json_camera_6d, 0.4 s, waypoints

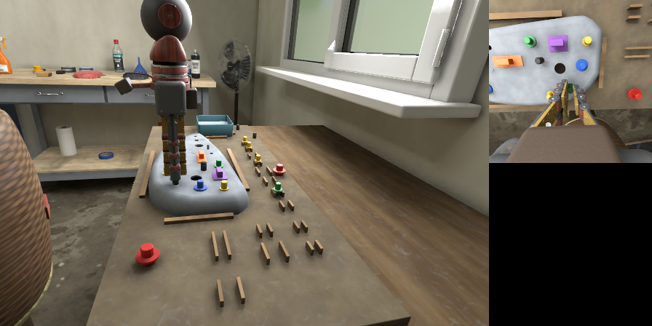R -143 12 560, -5 92 39, 22 39 -89, 10. Base. Camera 326, 5 -92 -39
{"arm": {"position": [-0.143, 0.012, 0.560], "rotation": [0.974, -0.044, 0.224, 0.223, 0.394, -0.892], "gripper": 0.010}, "base": [0.000, 0.000, 0.000]}

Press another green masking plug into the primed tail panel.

{"arm": {"position": [-0.147, 0.027, 0.566], "rotation": [0.974, -0.045, 0.224, 0.223, 0.393, -0.892], "gripper": 0.000}, "base": [0.000, 0.000, 0.000]}
